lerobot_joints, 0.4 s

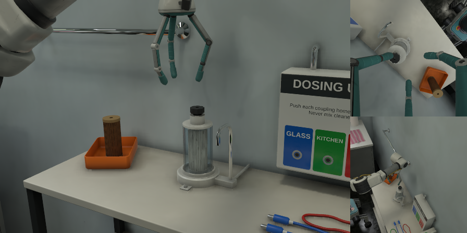R joints -15 127 22 92 -56 85 97, 500 -378 280, 0 0 -100, -15 99 0, 79, tips 0 -46 199, 40 23 199, -40 23 199. Torso joints 281. Base. Camera -349 -748 456, 87 39 -28, 40 -91 -3
{"j1.pos": -15.4, "j2.pos": 127.3, "j3.pos": 21.7, "j4.pos": 92.3, "j5.pos": -56.1, "j6.pos": 85.4, "j7.pos": 96.5, "grip.pos": 45, "thumb_x.pos": 0.0, "thumb_y.pos": -46.3, "thumb_z.pos": 199.3, "index_x.pos": 39.6, "index_y.pos": 23.0, "index_z.pos": 199.3, "middle_x.pos": -39.9, "middle_y.pos": 23.2, "middle_z.pos": 199.4, "t1.pos": 280.6, "forward.pos": 0.0, "left.pos": 0.0, "turn_left.pos": 0.0}

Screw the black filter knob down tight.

{"done": true}
